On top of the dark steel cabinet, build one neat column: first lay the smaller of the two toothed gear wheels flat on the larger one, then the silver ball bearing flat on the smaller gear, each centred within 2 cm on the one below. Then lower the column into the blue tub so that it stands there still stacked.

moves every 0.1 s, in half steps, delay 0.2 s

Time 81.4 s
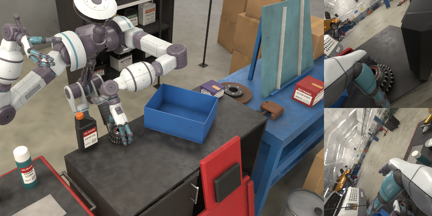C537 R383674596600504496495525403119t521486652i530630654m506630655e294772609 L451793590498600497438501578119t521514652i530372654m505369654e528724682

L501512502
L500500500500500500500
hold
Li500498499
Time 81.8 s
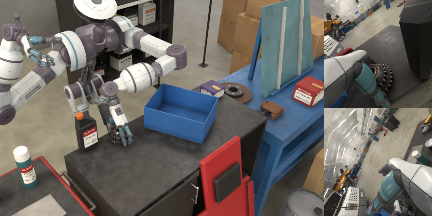C537 R383674596600504496495525403119t521486652i530630654m506630655e294772609 L451794590499600496438503578119t521514652i530372654m506369654e527725682

hold
hold
hold
Lt501494501i500498499
Lt502494501
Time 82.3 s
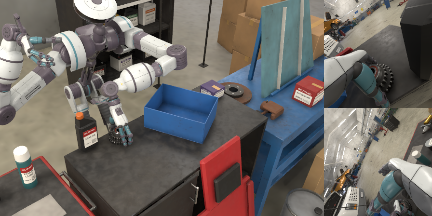C537 R383674596600504496495525403119t521486652i530630654m506630655e294772609 L451794590499600496438502578119t521514652i530373654m505369654e528725682

Lt502490502i500494498
Lt503486502i501494498
Lt502485501
Lt503483501
Lt503481500
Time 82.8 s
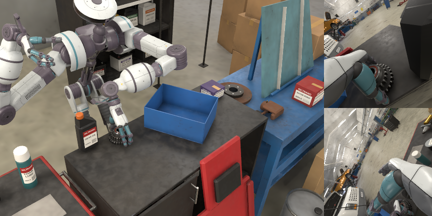C537 R383674596600504496495525403119t521486652i530630654m506630655e294772609 L451794590498600496438502578114t523504654i530370653m505369654e528725682

Lt503475500i500498499
Lt503474499
Lt503474499
Lt503474498
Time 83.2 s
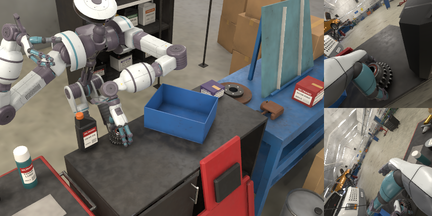C537 R383674596600504496495525403119t521486652i530630654m506630655e294772609 L450794590499600496438502578107t526495654i531366652m505369654e528725682

Lt503476499
Lt502478499
Lt499508500i500501501m501513502
Lt499509499
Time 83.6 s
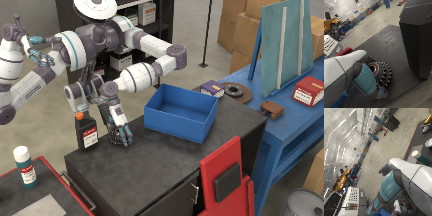C537 R383674596600504496495525403119t521486652i530630654m506630655e294772609 L450794590498600497438502578107t527492654i531363651m505367654e528725682

Lt499509499
Lt498509499
L497500503t499504500
Lt500501500
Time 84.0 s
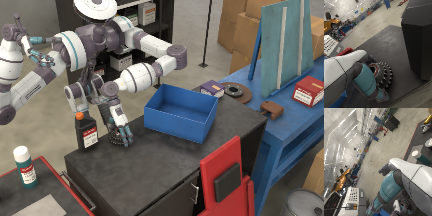C537 R384674596600504496495525403119t521486652i530630654m506630655e294772609 L451794590499600496438502578113t526502653i531364651m506372655e528725682

hold
hold
Lt500499500
hold
hold
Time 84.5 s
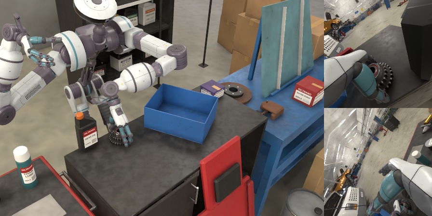C537 R384674596600504496495525403119t521486652i530630654m506630655e294772609 L451794590499600496438502578113t526502653i531364651m506373655e528725682

Lt501489500i499506502m500511500
Li499508503m500513501
Lm500513501
Lt501488501i500506501
Lt501487502i500504501
Lt500489502
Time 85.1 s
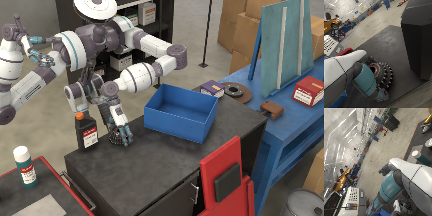C537 R383674596600504496495525403119t521486652i530630654m506630655e294772609 L451794590499600496438502578106t526498653i530369653m505374655e528725682

hold
Lt500485502
Lt500482501
Lt500481500
hold
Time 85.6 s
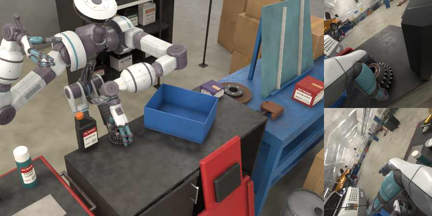C537 R383674596600504496495525403119t521486652i530630654m506630655e294772609 L451794590498600497438502578105t526497655i530369653m505374655e528725682

hold
hold
hold
hold
hold
L500500500
hold
hold
hold
hold
hold
Li500507502
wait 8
Lt500483499
Lt500482499
hold
L498498501
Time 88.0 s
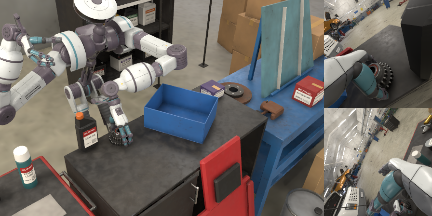C537 R383674596600504496495525403119t521486652i530630654m506630655e294772609 L451794590498600497438502578105t526497654i530369653m505373655e528725682

hold
hold
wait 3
L508498499
L516498498
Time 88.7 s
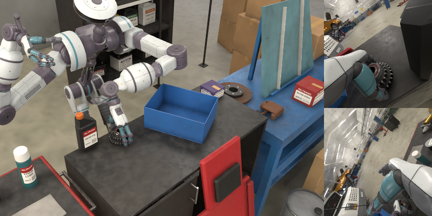C537 R384674596600504496495525403119t521486652i530630654m506630655e294772609 L451794590499600496438502578105t526496653i530369653m505373655e528725682

L528498495
L536498494
L544498491
L546498492
